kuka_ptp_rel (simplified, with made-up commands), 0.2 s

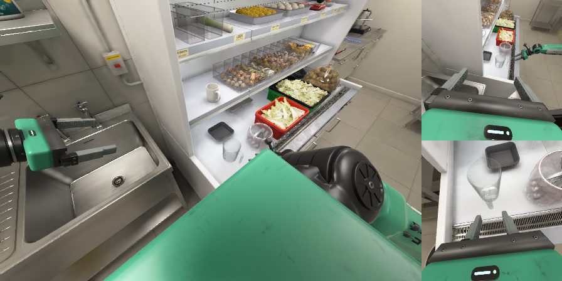R joints -57 32 30 123 -133 36 -6, 292 -513 181, 65 -1 -76, 0 -100 1, 48. L joints 54 33 -35 127 -95 74 -9, 477 23 595, 15 -84 -51, -99 -13 -9, 110. Torso joints 780. Camera 112 -49 866, 49 -40 -77, -63 -78 0

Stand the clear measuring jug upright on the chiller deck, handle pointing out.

R: PTP_REL {A1 0.12, A2 -0.78, A3 2.44, A4 1.88, A5 1.03, A6 4.91, A7 -0.29}
L: PTP_REL {A1 0.22, A2 -0.05, A3 0.04, A4 -0.02, A5 0.10, A6 0.11, A7 0.15}
SET_torso({t1 -1.6})
